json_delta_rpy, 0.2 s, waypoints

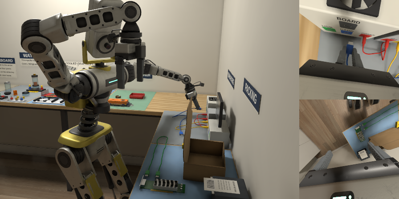R 369 -284 428, 0 0 -100, 0 100 0, 110. L 344 661 76, 42 9 -90, 21 -98 0, 19. Base. Camera 777 -997 596, -42 87 -27, 90 43 1

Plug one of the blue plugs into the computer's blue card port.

{"right": {"position": {"x": 0.0, "y": -0.1, "z": 0.0}}, "left": {"position": {"x": 2.1, "y": 15.4, "z": -22.5}, "rotation": {"roll": 0.5, "pitch": 0.2, "yaw": 3.5}, "grip": 0.00}, "base": {"forward": 0.3, "left": 0.1, "turn_left": 0.0}}
